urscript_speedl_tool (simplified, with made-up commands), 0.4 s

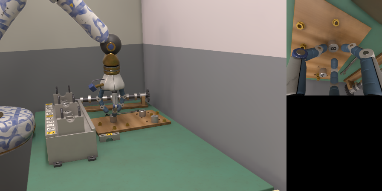R -128 295 1081, -5 98 17, -27 -17 95, 36, tips 0 -26 147, 23 13 147, -22 13 146. Base. Camera 353, -1 22 98, 100 4 0

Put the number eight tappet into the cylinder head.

speedl(in_tool([0.000, -0.001, 0.010, 0.00, 0.00, 0.00]), a=5)
rq_move(190)
set_thumb([0.000, 0.000, 0.000])
set_index([0.000, 0.000, 0.000])
set_middle([0.000, 0.000, 0.000])
set_base([0.000, 0.000, 0.000])
